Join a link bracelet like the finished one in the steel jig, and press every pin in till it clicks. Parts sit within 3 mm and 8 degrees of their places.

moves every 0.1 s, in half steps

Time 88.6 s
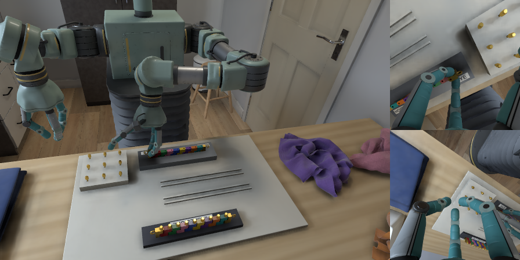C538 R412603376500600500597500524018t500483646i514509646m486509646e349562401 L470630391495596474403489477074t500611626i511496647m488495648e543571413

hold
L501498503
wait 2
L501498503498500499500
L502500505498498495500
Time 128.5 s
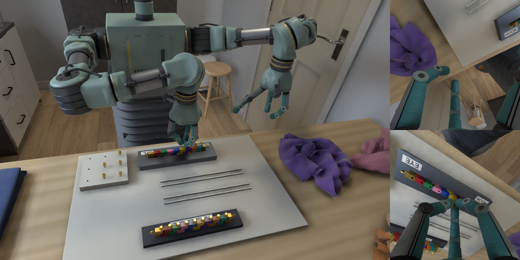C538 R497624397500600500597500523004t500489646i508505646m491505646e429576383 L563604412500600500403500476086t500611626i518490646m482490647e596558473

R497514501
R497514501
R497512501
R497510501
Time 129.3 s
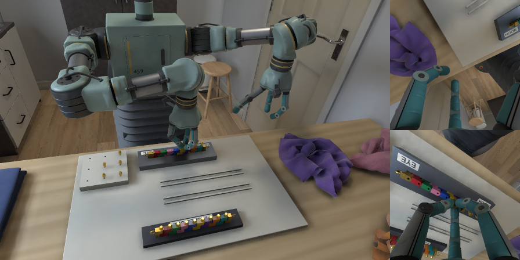C538 R497627397500600500597500524004t500490646i508505646m491505646e429578383 L563604412499600500403500476086t500611626i518490646m482490647e596558473

Rt500502499i497498499m503498499
Rt500499500i500500501m500501500
Rt500498500i501501500m499501500
Rt500497500i502501500m498501500
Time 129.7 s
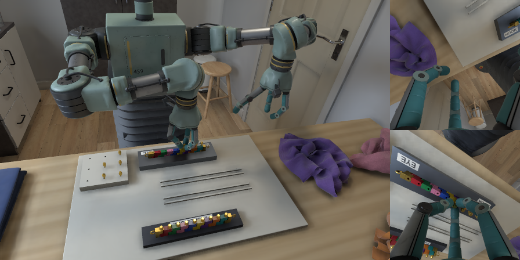C538 R497627397500600500597500524008t500488646i509505647m489506647e429578383 L563604412499600500403500476086t500611626i518490646m482490647e596558473

Rt500496500i503502499m497502500
Rt500496500i505503500m496502500
hold
hold
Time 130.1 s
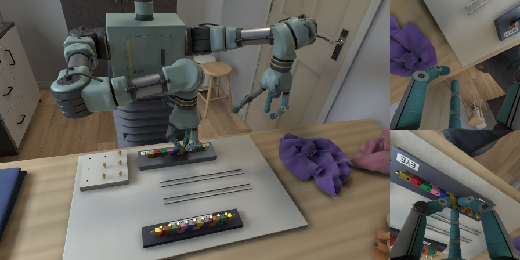C538 R497628397500600500597500524017t500483646i514508646m486508647e429578383 L563604412500600500403500476086t500611626i518490646m482490647e596558473

R489484500m499501500
R474464495
R444458485
R409470475
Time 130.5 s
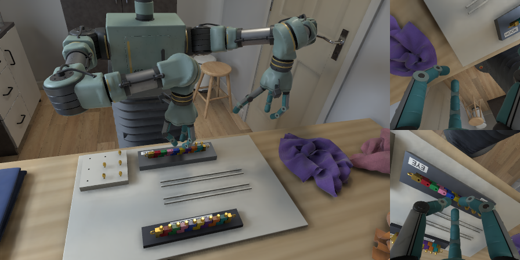C538 R493623395500600500597500524018t500483646i515508647m485509647e426575383 L563604412499600500403499476086t500611626i518490646m482490647e596557473

R380484466
R365494462
R359498460t500499500
R358498462
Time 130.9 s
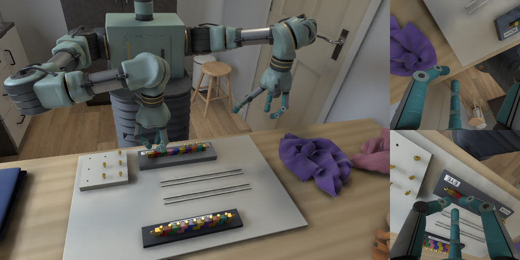C538 R472622389500600500597500524018t500483646i515508647m485509647e406574380 L562604412500600500403500476086t500611626i518490646m482490647e596558473

R358498462
R356498461
R361500461
R365502462
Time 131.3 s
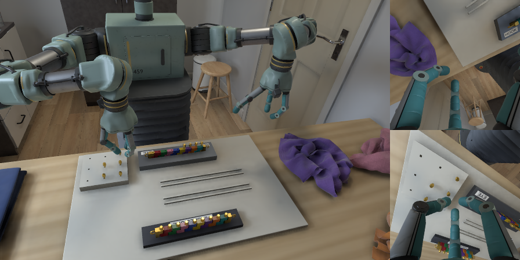C538 R451623382500600500597500524018t500482646i515508647m485509647e383574383 L563604412499600500403500476086t500611626i518490646m482490647e596558473

R390510470
R422522480
R457526490
R480520497
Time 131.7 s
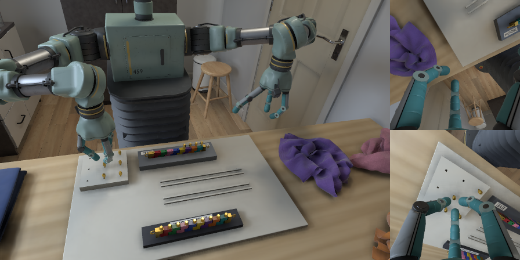C538 R438626379500600500597500524018t500482646i515508647m485509647e370575388 L562604412500600500403500476086t500611626i518490646m482490647e596558473

hold
R497502501
hold
hold
R499512502
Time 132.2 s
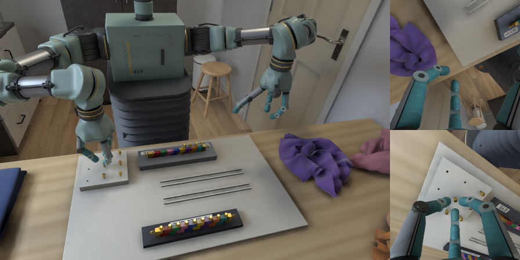C538 R438627379500600500597500524018t500482646i515508647m485509647e369576388 L562604412500600500403500476086t500611626i518490646m482490647e596558473

R499526502
R499532502
R499528502
R497518501
